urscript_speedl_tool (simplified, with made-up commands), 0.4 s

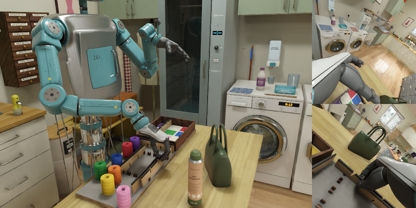R 7 498 867, 8 100 -4, 89 -9 -45, 5, tips 15 37 125, 21 57 126, 4 57 125. L 108 157 1250, 34 45 -83, -79 -35 -51, 96, tips 15 12 123, 21 -106 124, 4 -106 125. Base. Camera 551, -1 31 95, 100 2 0

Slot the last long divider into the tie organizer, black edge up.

right: speedl(in_tool([0.000, 0.000, 0.000, 0.00, 0.00, 0.00]), a=5)
right: rq_move(255)
right: set_thumb([0.003, 0.020, -0.006])
right: set_index([-0.002, -0.017, -0.005])
right: set_middle([0.000, -0.009, -0.004])
left: speedl(in_tool([0.000, 0.000, 0.000, 0.00, 0.00, 0.00]), a=5)
left: rq_move(0)
left: set_thumb([0.000, 0.000, 0.000])
left: set_index([0.000, 0.000, 0.000])
left: set_middle([0.000, 0.000, 0.000])
set_base([0.000, 0.000, 0.000])
